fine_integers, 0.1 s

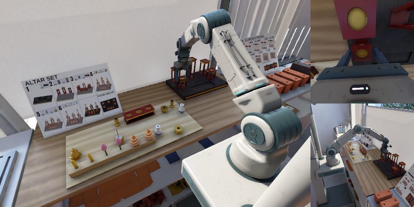R 682 -107 95, 0 0 -100, 0 -100 0, 70. Base. Camera -99 413 587, 74 -30 -60, -41 -91 -6
68162,-10744,9505,-31405,-51,-7,7019,0,0,0

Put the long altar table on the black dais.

68059,-10411,11923,-31404,-256,-2,7019,0,1,2
